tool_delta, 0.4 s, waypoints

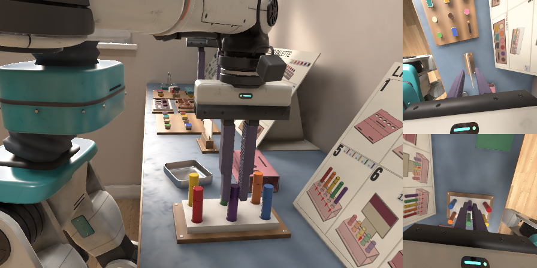R 59 225 456, 0 100 0, -99 0 -10, 15. L 27 144 870, 0 100 0, 100 0 10, 32. Base. Camera 293, 1 29 96, 100 -4 0

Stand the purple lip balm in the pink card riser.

R477488429500500500485 L500500500 B500500500
